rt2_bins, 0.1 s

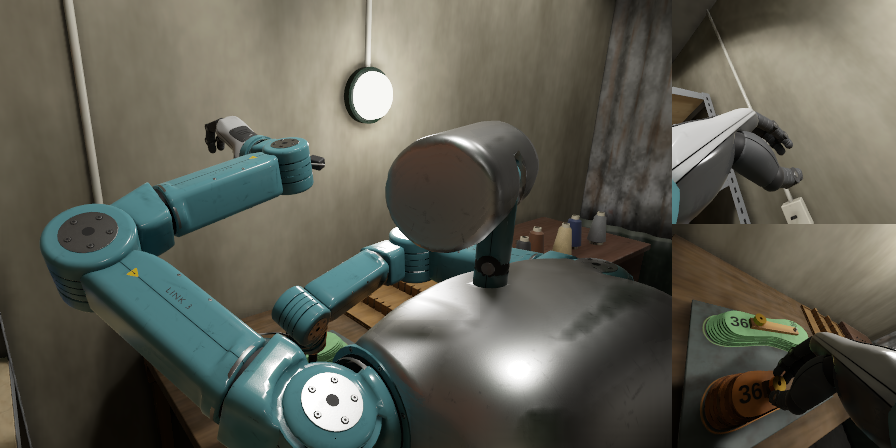R 414 51 75, 0 0 -100, 76 -65 0, 18, tips 12 28 124, 24 61 125, 5 61 126. L 589 109 470, 84 -1 -55, -53 -23 -81, 31, tips 15 -24 125, 24 -70 125, 6 -70 125. Base. Camera -218 432 614, 78 -55 -30, -58 -82 0

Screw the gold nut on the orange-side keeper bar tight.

0 128 128 128 127 129 127 204 128 128 128 128 128 128 128 128 128 128 128 128 128 128 128 171 128 128 128 128 128 128 128 128 128 128 128 128
